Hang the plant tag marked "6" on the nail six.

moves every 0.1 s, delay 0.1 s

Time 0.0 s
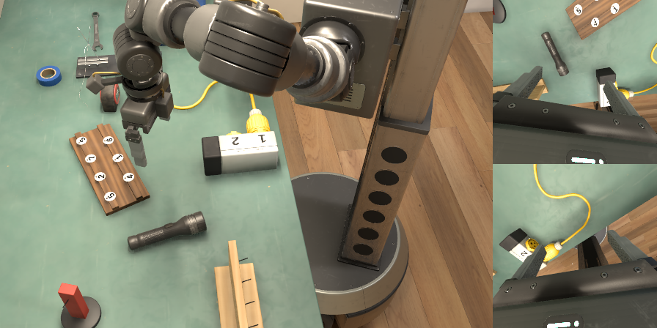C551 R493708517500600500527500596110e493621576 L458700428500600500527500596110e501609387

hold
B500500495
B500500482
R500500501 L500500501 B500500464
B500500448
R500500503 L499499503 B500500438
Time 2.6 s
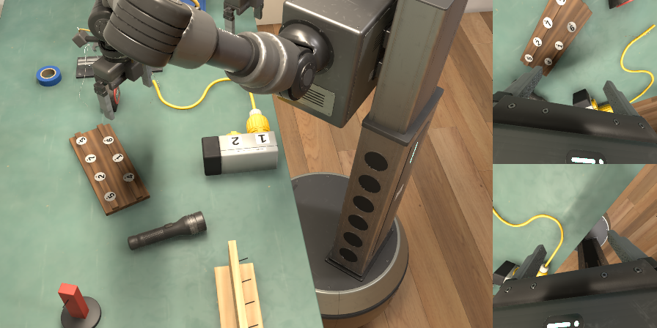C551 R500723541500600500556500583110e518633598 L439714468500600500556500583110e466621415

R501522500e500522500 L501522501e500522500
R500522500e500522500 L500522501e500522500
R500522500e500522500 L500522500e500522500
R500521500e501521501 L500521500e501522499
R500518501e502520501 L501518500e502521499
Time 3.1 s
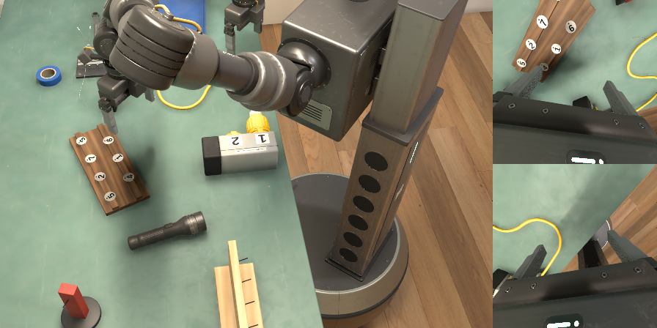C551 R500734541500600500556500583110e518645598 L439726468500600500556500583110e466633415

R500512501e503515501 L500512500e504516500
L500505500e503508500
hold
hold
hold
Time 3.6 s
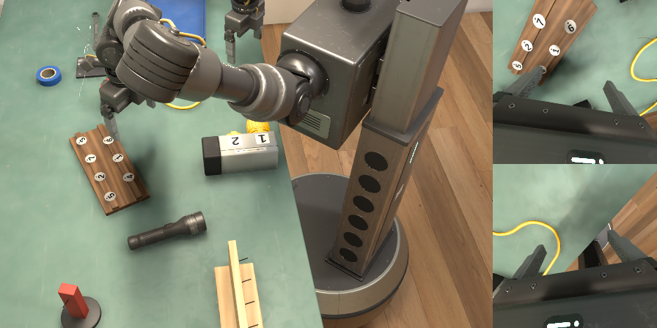C551 R500738541500600500556500583110e520651598 L439729468500600500556500583110e468639415

hold
L498501501500501500475
L489504503500507500500
L478509506500513500460
L471513508500517500460
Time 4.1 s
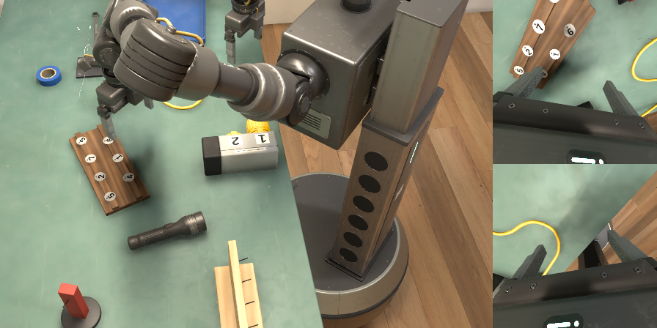C551 R501738541500600500556500583110e519651598 L436731469500600500561500579102e466639416

L469515509500519500460
L471517508500519501463
L475519507500518501500
L483518504500514501500
L492516502500509500500
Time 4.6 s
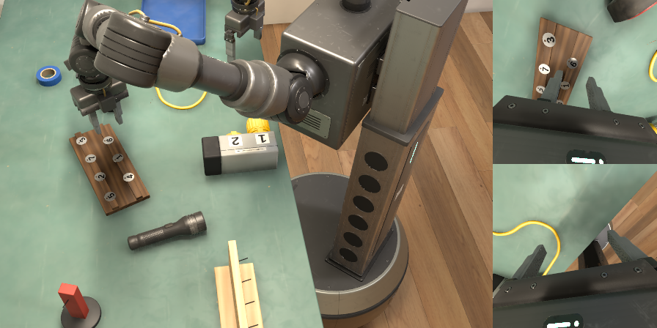C551 R500738541500600500556500583110e519651598 L421739473500600500583500555043e456643426

L498510500
hold
L501500500500500501500
hold
hold
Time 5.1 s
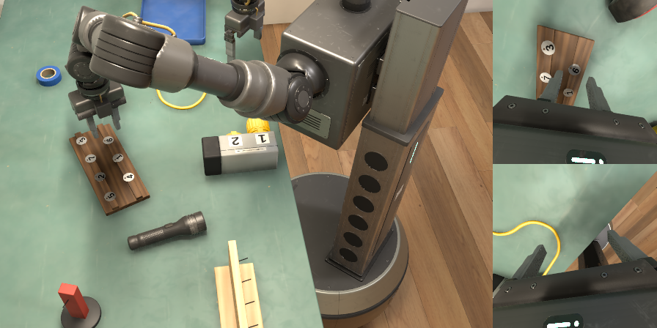C551 R500738541500600500556500583110e519651598 L420743473500600500586500551043e454645427

L500508501
L499515501501501500500
L499519500
L499517500
L500513500
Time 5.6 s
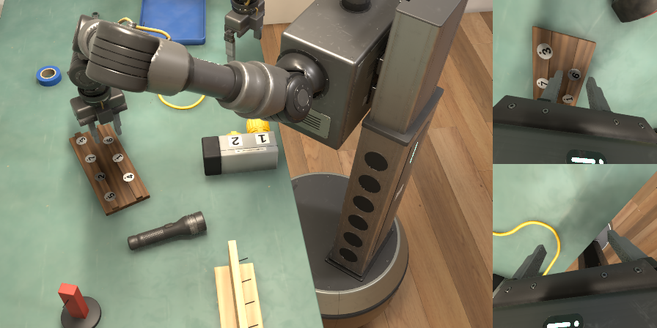C551 R500738541500600500556500583110e519651598 L420749473500600500587500550043e452647427

L500509500
L500504500
hold
hold
L501500500500500500497
hold
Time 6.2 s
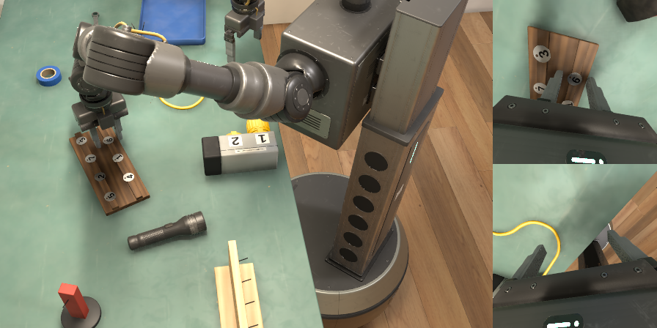C551 R500738541500600500556500583110e519651598 L420752473500600501587500550043e450649428

L500500500
L500500500500500500497
hold
L500500500500500500497
hold
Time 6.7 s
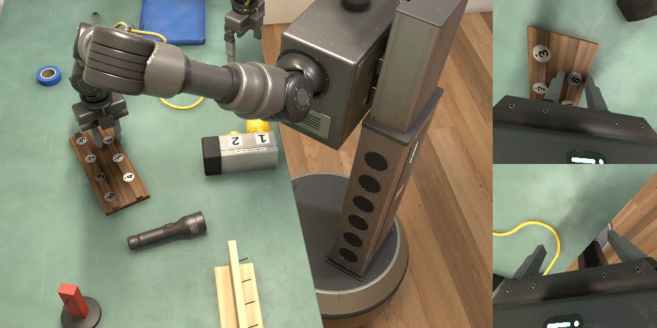C551 R500738541500600500556500583110e519651598 L420752473500600501587500550034e450650428

L500500500500500500497
hold
L500499500499500500497
hold
L500500501500500500497
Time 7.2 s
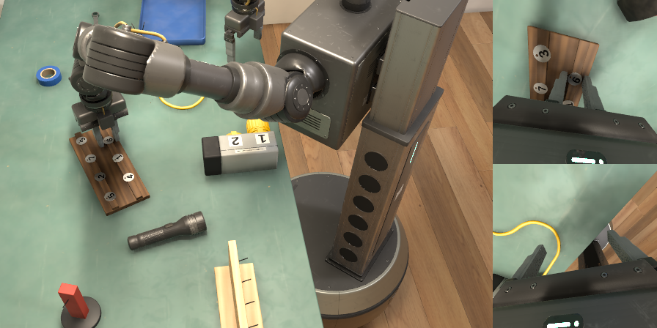C551 R500738541500600500556500583110e519651598 L420752473500600500587500550028e449649428

hold
L501500500500500500497
hold
hold
hold
hold
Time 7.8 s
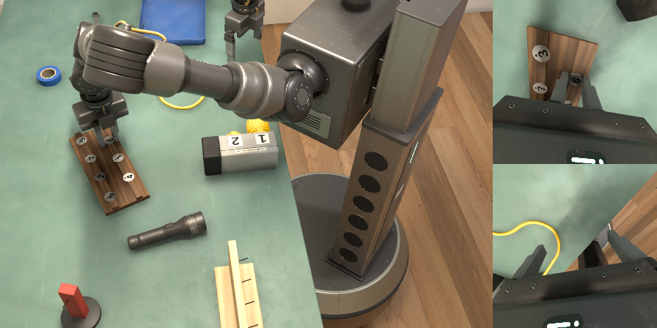C551 R500738541500600500556500583110e519651598 L420752473500600500587500550024e449649428

L500490500
L500479500
R501500500 L501467501
L502459501
L503451501e520482494
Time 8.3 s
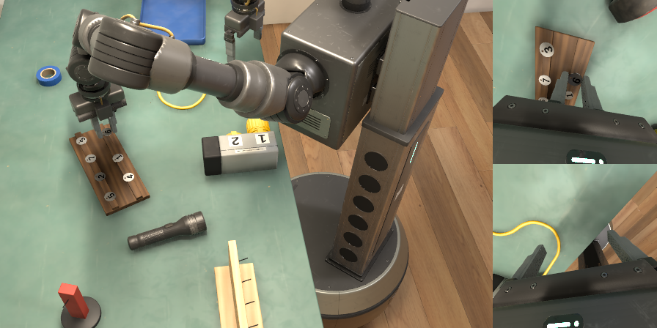C551 R500738541500600500556500583110e519651598 L420743473500600500587500550024e453646427

L505448501e519484493
L507449501
L508452502
L508460502
L507471502
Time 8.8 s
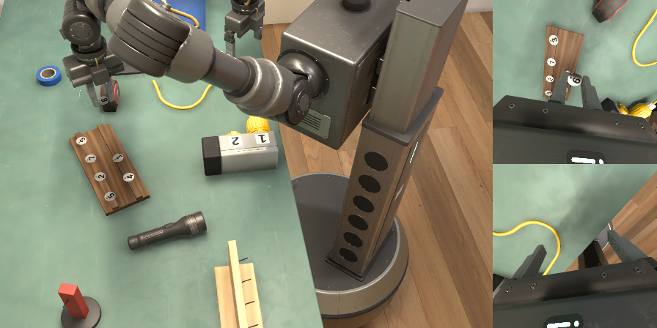C551 R501738541500600500556500583110e519651598 L423717474500600500587500550024e464636426

L504484501
L501495500
hold
hold
hold
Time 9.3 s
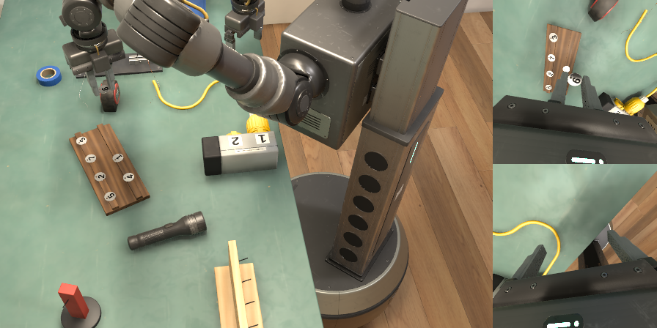C551 R500738541500600500556500583110e519651598 L424711474500600500587500550024e468632427

B498500502
B491500507
B481500515
B471499524
L503498497 B461499532
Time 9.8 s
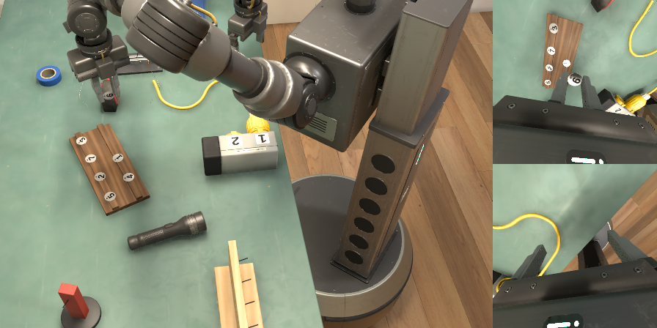C551 R502739538500600500555500584110e521651595 L428712470500600500586500552024e472632423

L502499497 B453498538
R501500499 B446498543
L502499499 B439497548
R501499499 B435497551
B431497555
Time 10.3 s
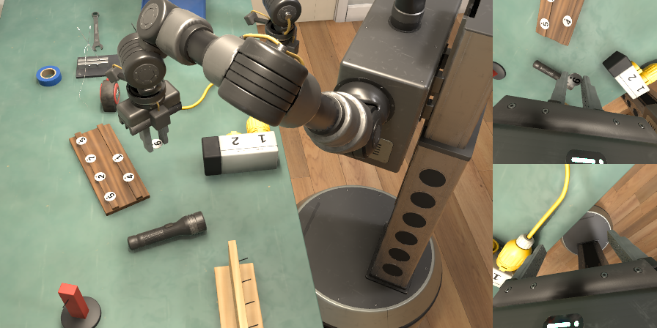C551 R523739512500600500540500592110e530651573 L461712431500600500576500565024e508632397

B430496556
B430496557
B432496554
B435497550
B439497547
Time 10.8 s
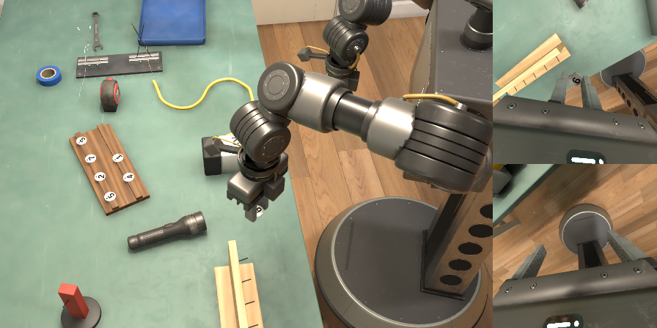C551 R553738486500600500522500597110e549651546 L507711396500600500562500578024e564632368

B445498543
B452498538
B461499531
B470499524
L497501502 B479499516
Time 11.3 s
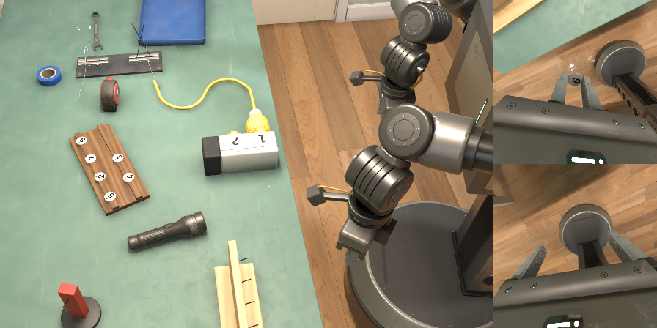C551 R582738469500600500506500600110e568651528 L551711373500600500549500587024e609632355

L497500502 B490499508
hold
R498501502
hold
hold
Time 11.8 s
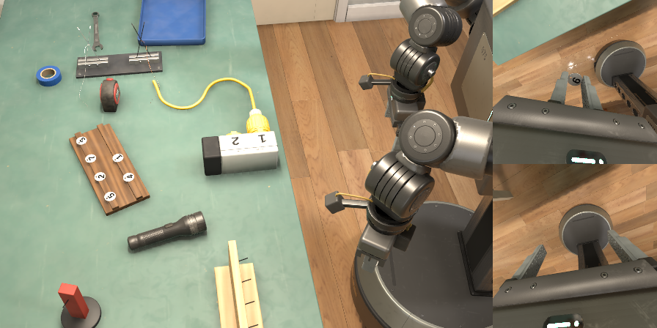C551 R585739468500600500504500600110e572651526 L556712371500600500547500588024e618632354

L492502501497503506500e498505495 B500500500
L481504503494505512500e497509490
L476505505493507515500e497508491
L475505505492507516500e499505495
L476504504492507517500e500503498
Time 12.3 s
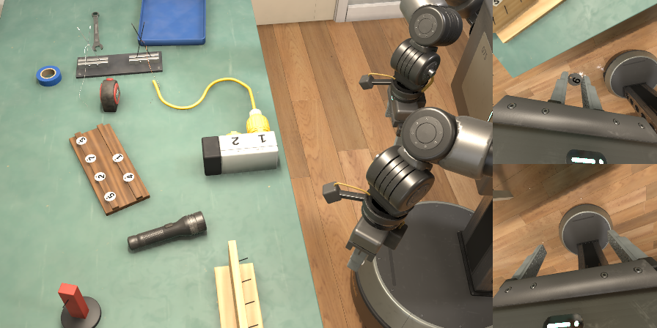C551 R585738468500600500504500600110e572651526 L548713372484598493553515584024e617634351

L477504505492507517500e501499501
L477504505492508517500e499499501
L477504505492508517500e496501500
L477505504493507517500
L478506504493507516500
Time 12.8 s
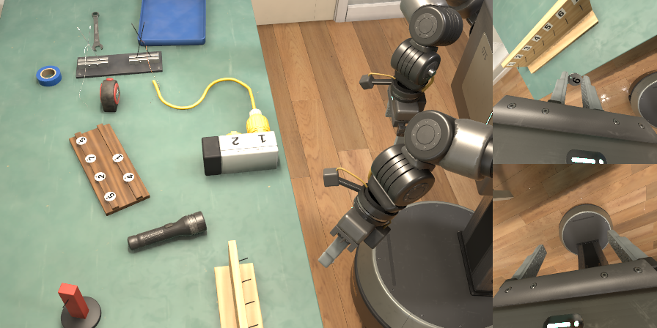C551 R586738468500600500504500600110e572651526 L538715374457589483555540574024e615635351

L479507504492508516500
L479506504492508517500
L480507504492507517500
L480509504492507517500
L481510504492507516500
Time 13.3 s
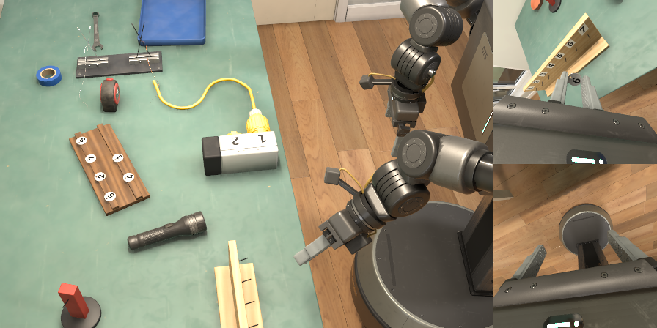C551 R586738468500600500504500600110e572651526 L525719376429567479547567558024e609638350

L482511503493508516500
L484511503493508517500
L486512502492508517500
R500500500 L488513502493507516500
L490514504494507514500
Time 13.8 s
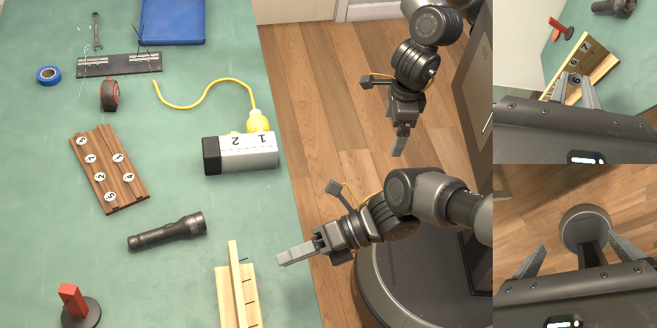C551 R586738468500600500504500600110e572651526 L517725378411542483532585542024e599651345

L492514503495506512500
L494513500496504509500
L495511498497502507500
L495508497
L496505497499501502500
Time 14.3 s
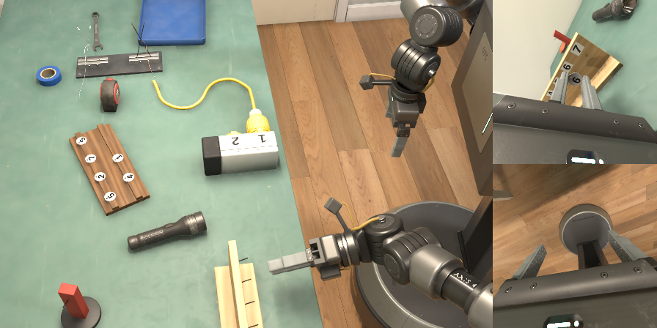C551 R585738468500600500504500600110e572651526 L513733378404526486520592534024e603685327

L497502500
hold
hold
hold
hold
